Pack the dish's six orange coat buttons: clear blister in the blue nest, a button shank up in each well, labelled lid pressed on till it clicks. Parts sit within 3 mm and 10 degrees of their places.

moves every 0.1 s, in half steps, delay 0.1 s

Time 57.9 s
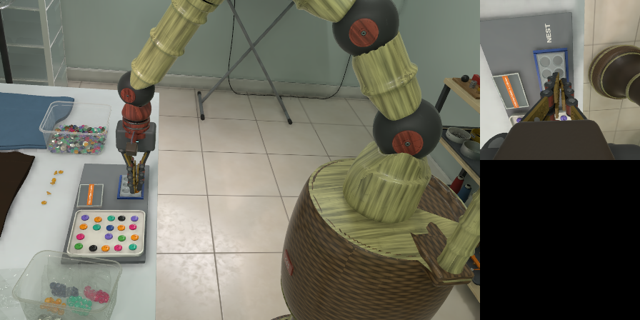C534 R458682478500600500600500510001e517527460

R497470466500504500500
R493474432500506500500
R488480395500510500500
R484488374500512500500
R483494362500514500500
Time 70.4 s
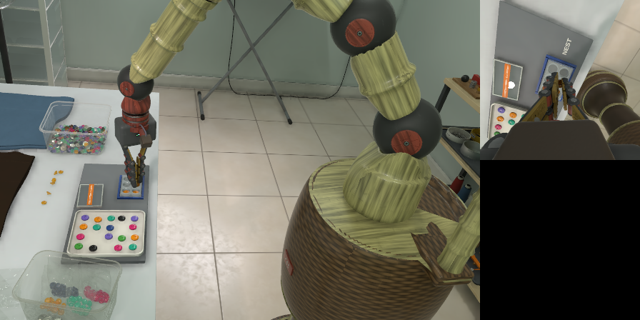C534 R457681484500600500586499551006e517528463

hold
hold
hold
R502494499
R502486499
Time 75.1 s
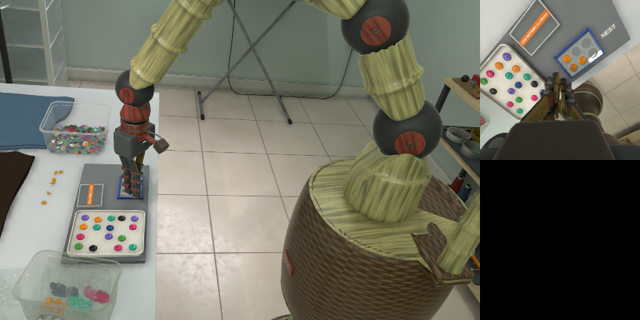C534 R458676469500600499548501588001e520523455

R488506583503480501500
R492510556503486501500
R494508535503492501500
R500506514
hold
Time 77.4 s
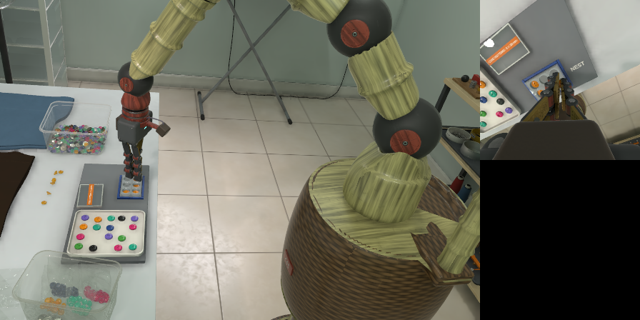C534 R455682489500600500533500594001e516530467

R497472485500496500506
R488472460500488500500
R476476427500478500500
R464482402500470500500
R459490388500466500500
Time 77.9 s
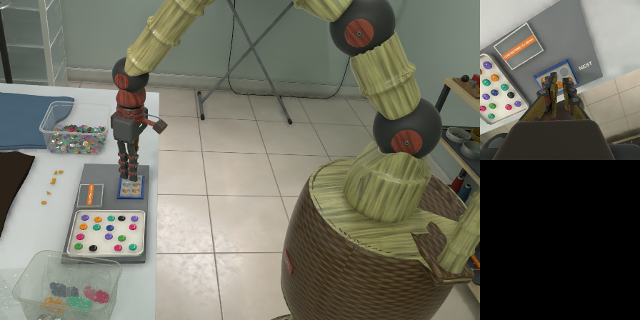C534 R452677482500600500526500597012e517527461

R459496383500466500500
R463502390500468500500
R466506402498470501500
R473508424498478501500
R483510449498486501500
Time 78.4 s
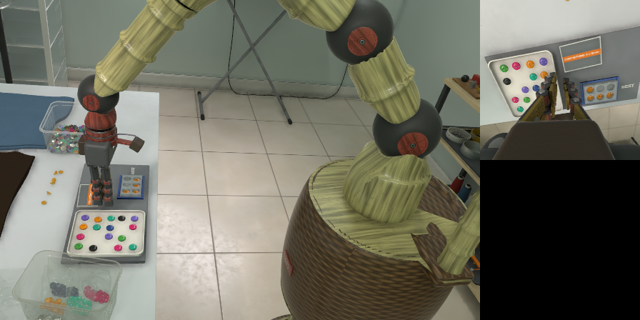C534 R442677454500600501497499600013e512529446

R489508473498492501500
hold
R502498499
hold
hold
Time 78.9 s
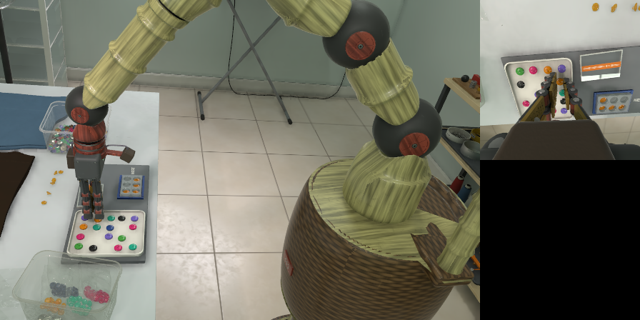C534 R439679447500600500490500600013e509531442

R504506499
R504514499
R504516499
R502510499
hold
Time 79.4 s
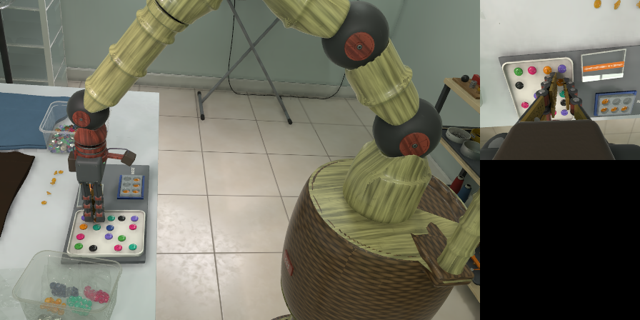C534 R439682447500600500490500600013e509533442

R502498499
R503496501500500500487
hold
hold
hold
hold
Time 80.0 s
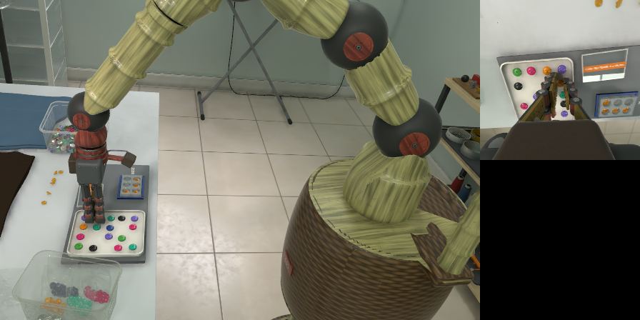C534 R440682447500600500490500600011e508533442

hold
hold
hold
R502496499
hold
hold
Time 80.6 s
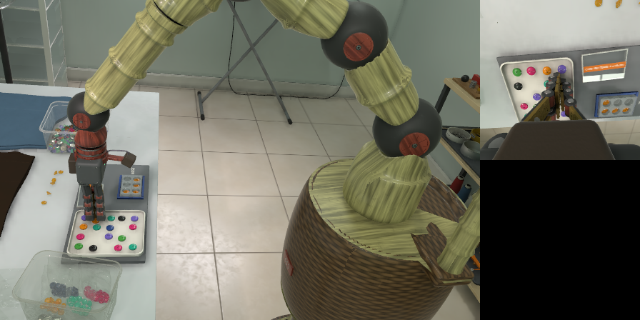C534 R440682447500600500490500600000e508533442

R500486500
R497478499500500500514
R489474498500500500513
R483482497
R486488497
hold
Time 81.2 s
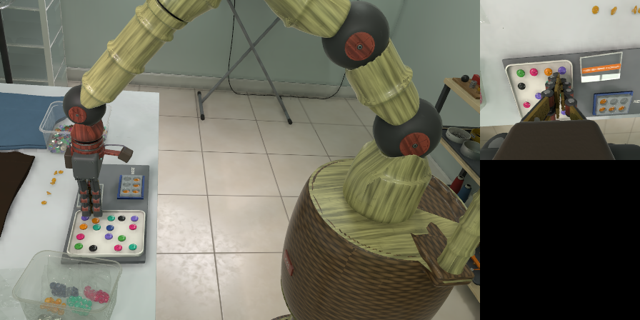C534 R437679447500600500490500600002e509532442

hold
hold
hold
hold
R507504500501506502500
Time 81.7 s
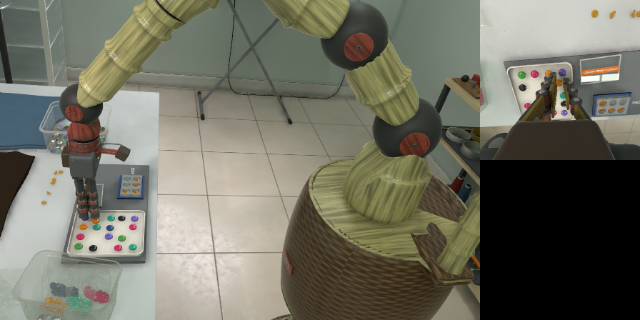C534 R437678447501600500490500600013e509532442

R513510501499510503500
R514512500499508503500
R507510500500504500500
R502508499
R500508500
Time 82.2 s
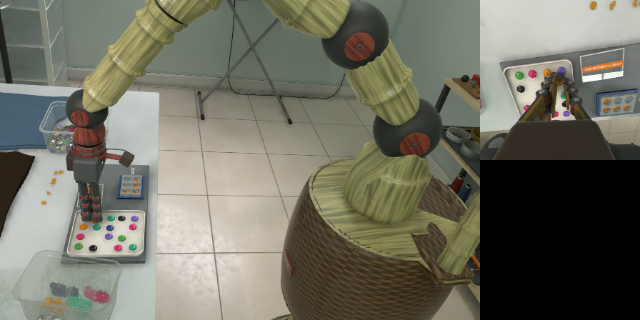C534 R438681447500600500496500600013e509533442

hold
hold
R504498499500500500487
hold
hold
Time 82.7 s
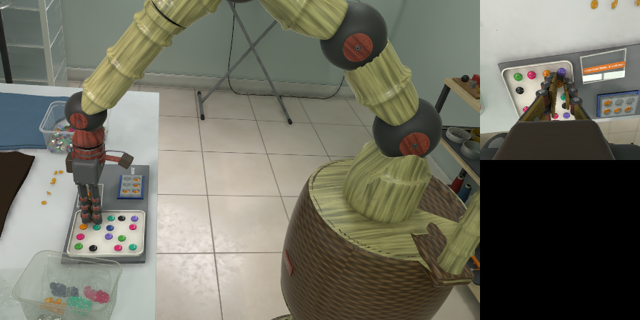C534 R438682447500600500495500600013e508534442

hold
hold
hold
hold
hold
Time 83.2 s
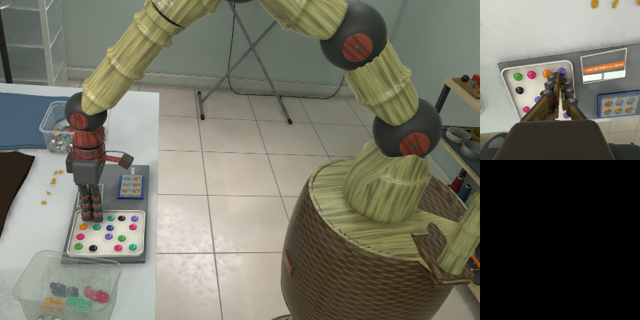C534 R438683447500600500495500600002e508534442

R502494499
R502484499
R502472503
R508466526
R515470552500502500500
R522480584
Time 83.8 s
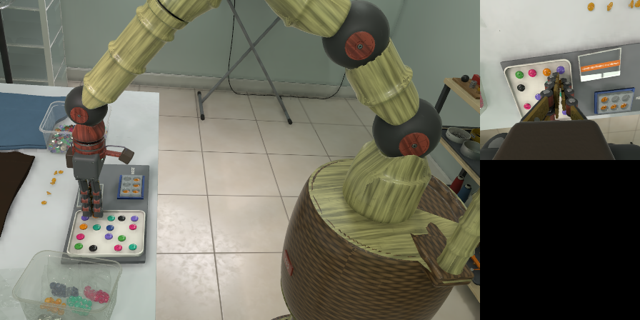C534 R439679449500600500495500600002e510531443

R527488602500504500500
R530496614500504500500
R532500613
R529504601503502501500
R524506583503504501500
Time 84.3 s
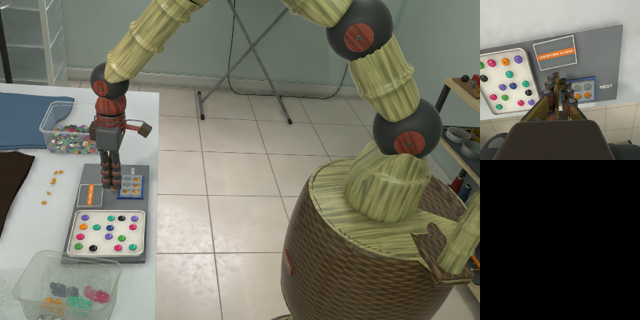C534 R445677474500600499498501600001e514529457

R516510557
R509510535
R506506516
hold
hold
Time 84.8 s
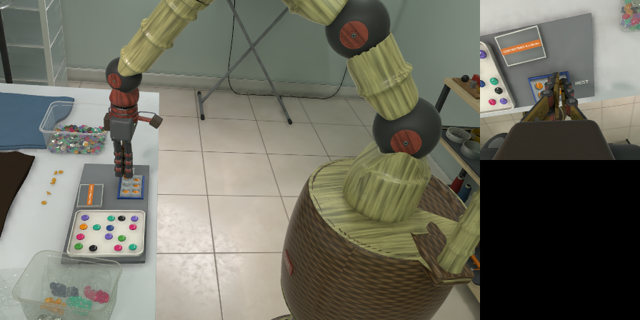C534 R448680488500600500500500600001e515531465

hold
R503500498
R505504497
R505508497
R502506496500500500514
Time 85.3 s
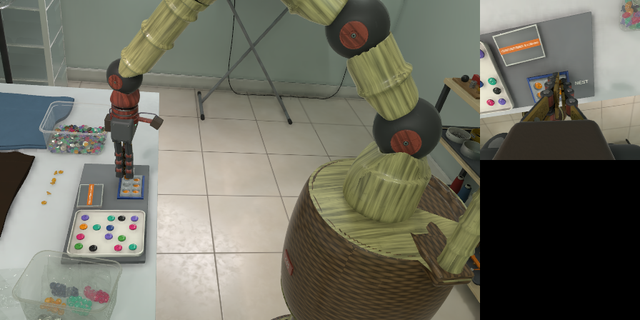C534 R449680488500600500500500600001e515531465

R502502499500500500505
R502498499
hold
hold
hold
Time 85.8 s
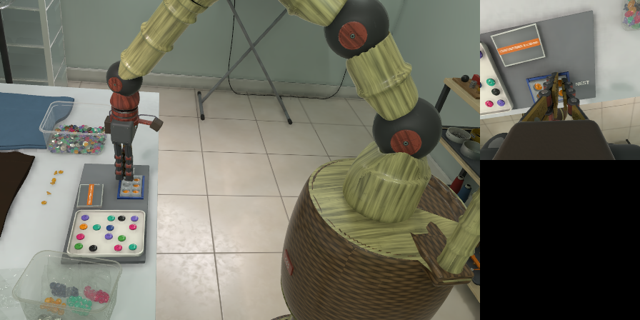C534 R449681488500600500500500600010e514532465

hold
R502488499
R501476494
R493470468
R487472437
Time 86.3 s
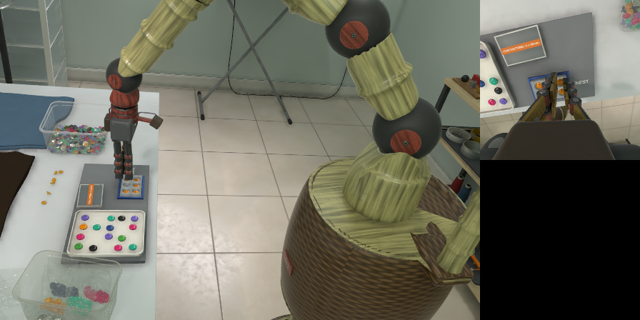C534 R449679487500600500500500600011e515531465

R476480403
R467486382
R465494372
R468498372
R472504382
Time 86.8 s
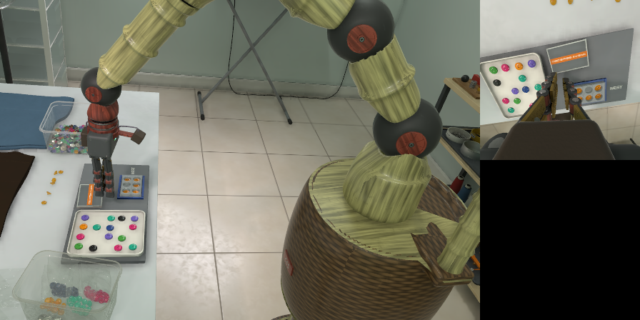C534 R441676460500600501500499600011e513529451

R476506398
R483510427
R489510455
R494506480
hold
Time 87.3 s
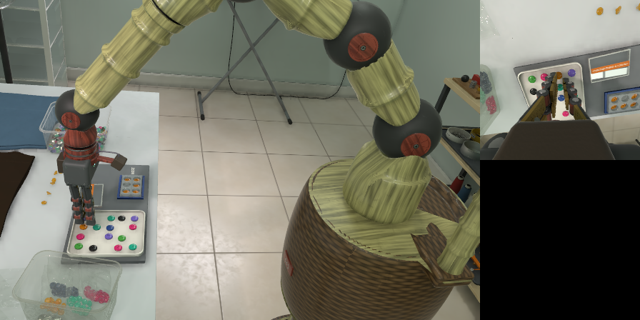C534 R436679440500600501500499600011e509532438

R503498501
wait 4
R503498501
hold
hold
hold
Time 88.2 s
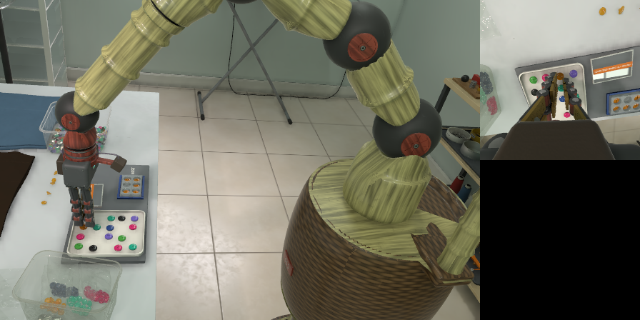C534 R436679440500600500500500600011e509533438

R501504502
R501514502
R501516502
R502510499500500500489
R502502499
hold
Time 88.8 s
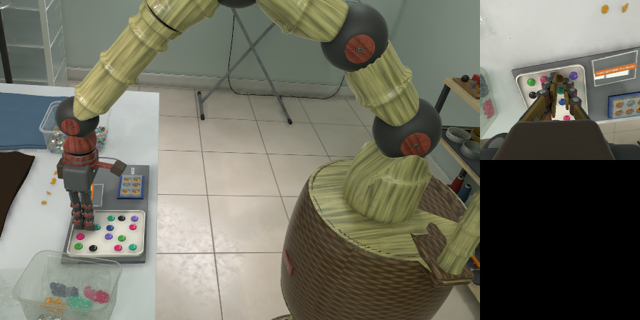C534 R436682440500600500500500600011e507535438

hold
hold
hold
hold
hold
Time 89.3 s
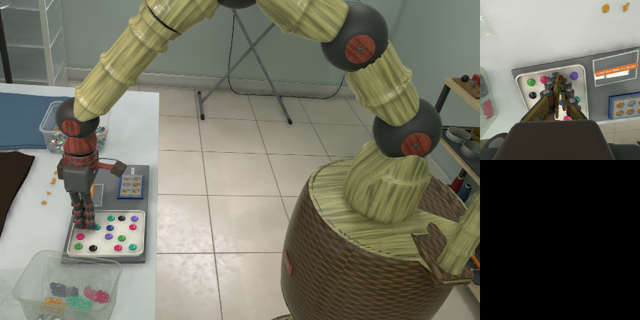C534 R436683440500600500500500600002e507535438

R503494501
R503484501
R503472505500502500500
R511468524500514500500
R524472551500530500500
R537480581500546500500
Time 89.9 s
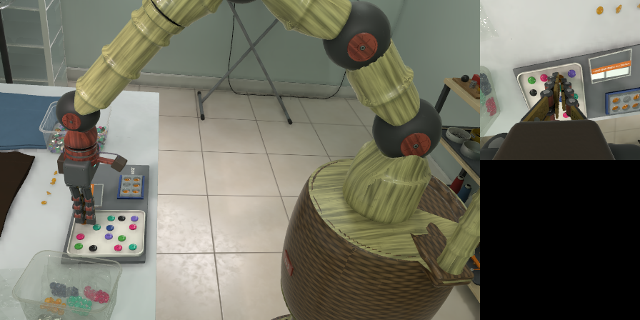C534 R436679442500600500503500600001e509532439

R543484601500554500500
R548494612499558498500
R547498610500558500500
R542504599502552499500
R535506582502544499500
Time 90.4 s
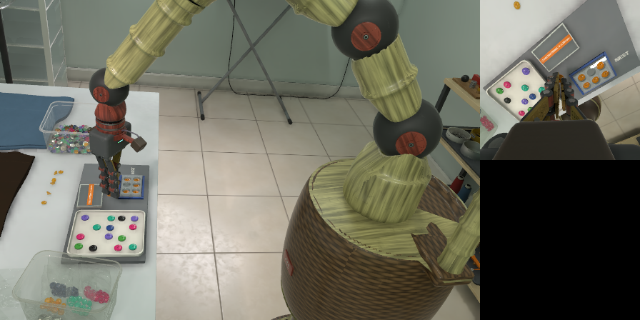C534 R447676467499600499547501588001e515528453

R528510556502532499500
R519512536503520501500
R510506515
hold
R502496499500500500500
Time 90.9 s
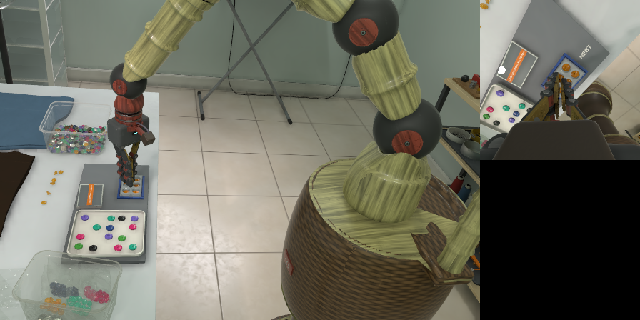C534 R453679481500600500568500573001e517528461

hold
R502496499
hold
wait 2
R502494496
hold
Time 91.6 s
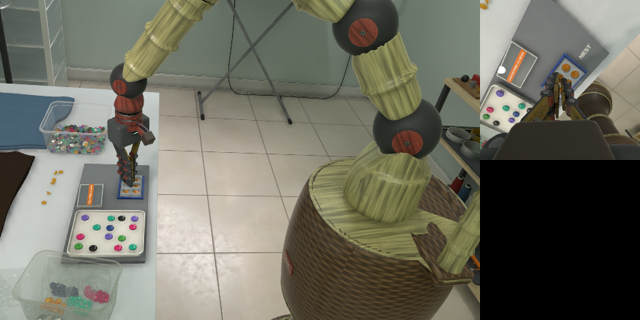C534 R453679481500600500568500573001e517528461

hold
hold
R502504499
R500508500
R502510499
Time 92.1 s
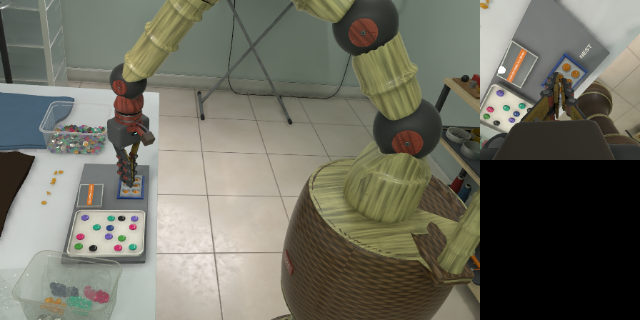C534 R453680480500600500568500573001e517528461

R502506499500500500514
R503504498500500500503
R503498498
R502486499
R499476498501502502540
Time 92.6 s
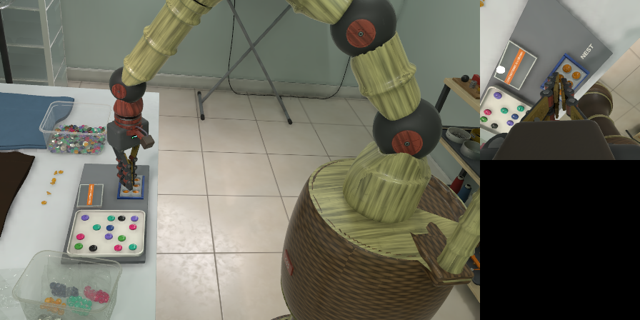C534 R452681480500600500568500573005e515530461

R483468489501518502540
R464470478500536500540
R439478466500552500540
R425492459500560500540
R425500459500560500540
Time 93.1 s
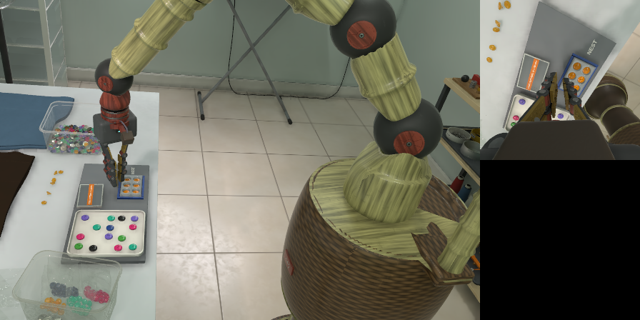C534 R443676476500600500585500552014e515529458

R437506463498552501540
R459510474498538501540
R476510485499524503540
R491506494
hold
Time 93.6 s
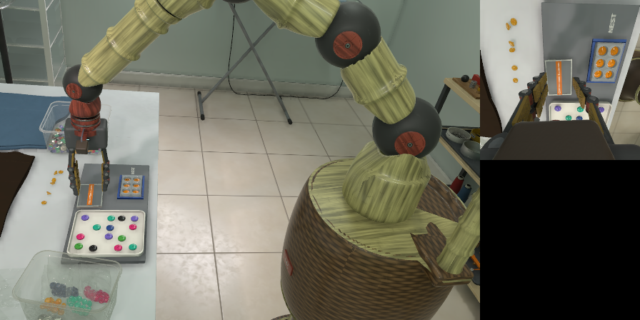C534 R431679469500600500598500519058e507537454

R503496498500500500500
hold
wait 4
R503498501
hold
hold
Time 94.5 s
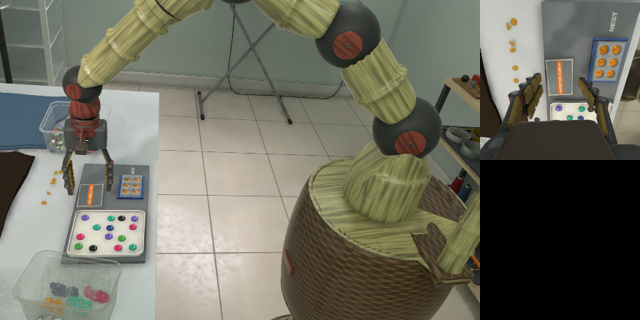C534 R431679469500600500598500519075e507538454

hold
R503508498
R502520496
R502524496
R499514498
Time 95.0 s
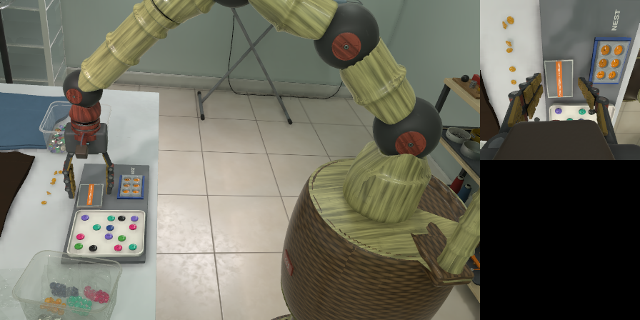C534 R431682469500600500598500519075e506539454

hold
R504498499
R504496499501500502473
hold
hold
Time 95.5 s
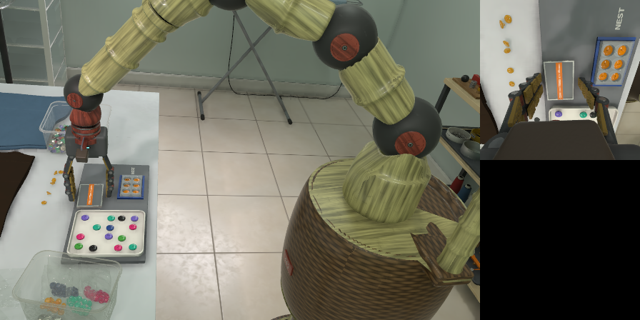C534 R431684469500600500598500519075e505541454

hold
hold
hold
hold
hold
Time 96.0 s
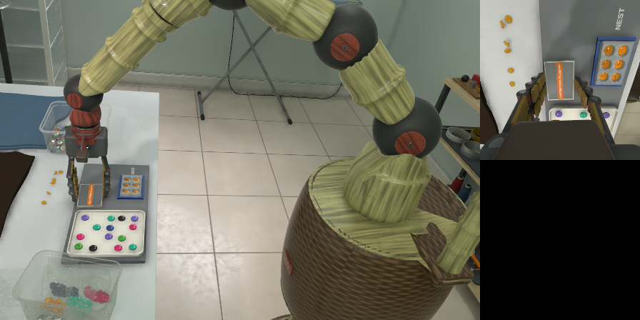C534 R431684469500600500598500519058e505541454

R502494499
R502484499
R506472501
R524466511500502500500
R546470522
R569478536499504498500
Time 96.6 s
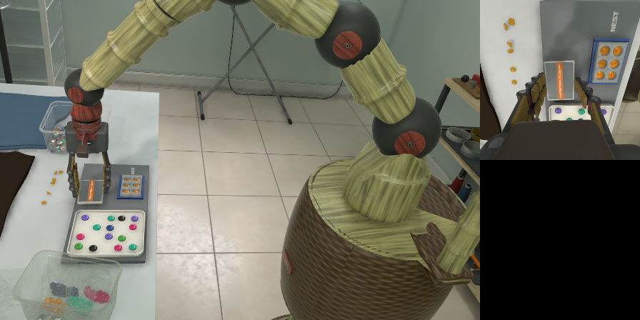C534 R432680470499600501598500518058e507537454

R582486544499506498500
R583496541500506500500
R569502536500504500500
R550508524
R532508515501502497500
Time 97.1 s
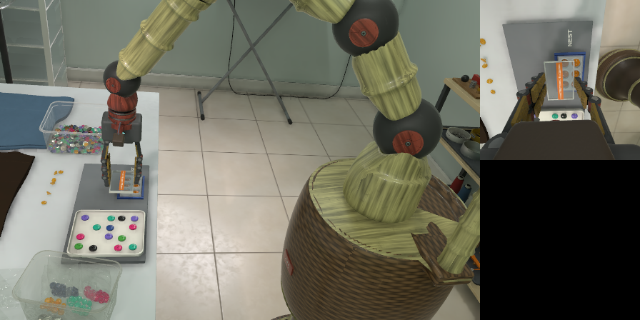C534 R450678480499600500599501514058e517528460

R516506506
hold
hold
R503496498501500502500
hold
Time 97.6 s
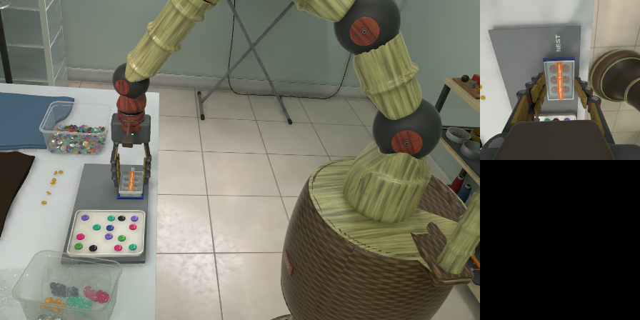C534 R454680482500600500599500514058e517528462

hold
R500498500
R499502498
R502506499
R503508498
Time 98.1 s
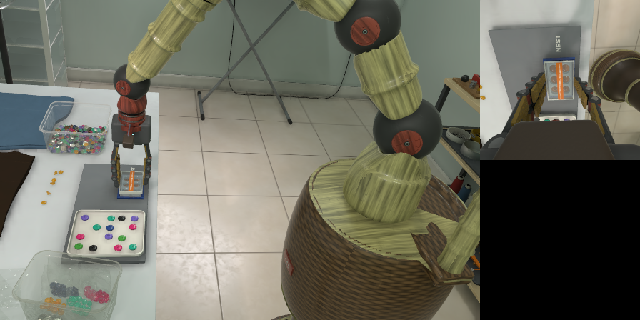C534 R454680482500600500599500514058e517529462

hold
hold
hold
R502502499
R502506499
